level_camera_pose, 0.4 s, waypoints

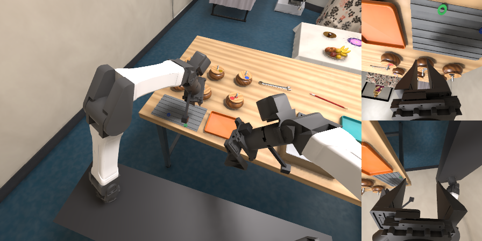R 168 514 212, -61 77 18, -49 -19 -85, 75. L 71 562 471, 29 86 42, -95 20 25, 23. Camera 1495, 0 83 56, 100 0 0
R542628303439577518451481415075 L518641368529586542405520525023

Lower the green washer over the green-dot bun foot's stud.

L505653352515593534409500541023
